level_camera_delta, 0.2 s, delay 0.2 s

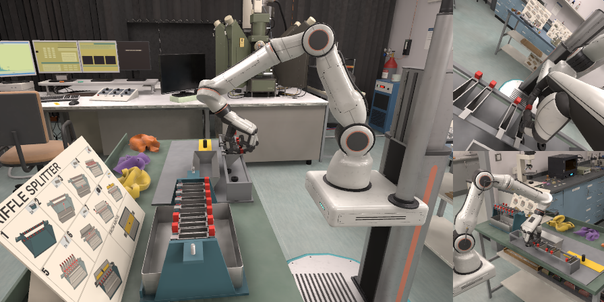R 67 432 1130, -1 100 0, 100 1 8, 1, tips 25 48 154, 27 79 157, 9 61 96, -14 57 86, -30 57 77. Base. Camera 509, 0 35 94, 100 -1 0

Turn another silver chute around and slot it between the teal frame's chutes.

R500486500500500500499t501509496i501491496m500501495r499501495l500502496 B500500500
